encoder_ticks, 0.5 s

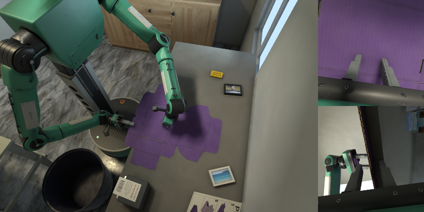R joints -2 36 -69 95 -96 -63 33, 392 -146 823, 99 17 0, 0 0 -100, 35. L joints 53 2 -77 56 70 -87 61, 556 -50 837, -32 -6 -95, -17 99 0, 40. Torso joints 797. Base. Camera 817 -454 1812, -30 43 -85, 89 45 -9
2021,2454,1257,3128,955,1333,2425,35,2653,2069,1175,2687,2841,1056,2747,40,797,0,0,2048

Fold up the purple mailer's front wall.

2021,2455,1257,3130,955,1333,2423,35,2657,2086,1187,2699,2855,1037,2738,40,797,0,0,2048
